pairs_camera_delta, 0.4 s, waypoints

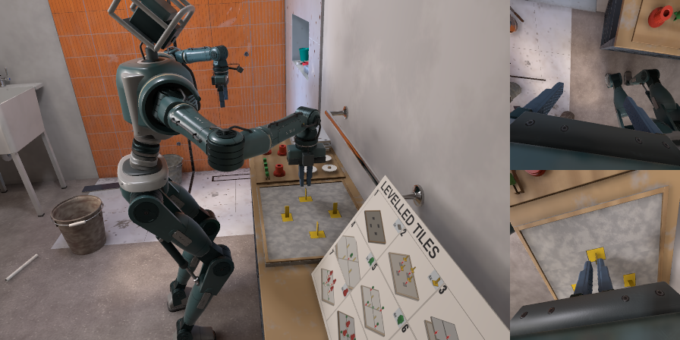R 157 37 1122, 4 88 47, 100 -6 3, 10. L -140 -316 1634, 6 89 45, -5 46 -89, 110. Base. Camera 635, -5 -89 -46

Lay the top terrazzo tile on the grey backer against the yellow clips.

R: position x=-13 y=-53 z=+58 rotation rx=+0.0 ry=-0.2 rz=+0.0 | L: position x=+14 y=+4 z=-2 | base forward=+0 left=+0 turn_left=+0.0
